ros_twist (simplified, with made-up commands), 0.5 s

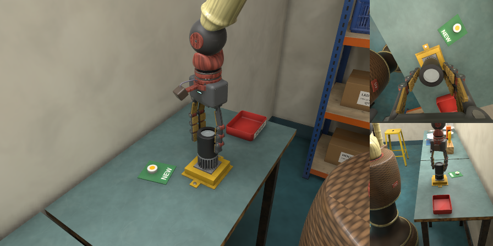R 473 143 113, 0 0 -100, 99 11 0, 68. Camera -47 497 567, 74 -41 -54, -50 -86 -4

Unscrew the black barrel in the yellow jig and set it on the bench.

twist: {linear: {x: -0.001, y: -0.001, z: 0.000}, angular: {x: 0.00, y: 0.01, z: -1.67}}
gripper: {position: 0.068}
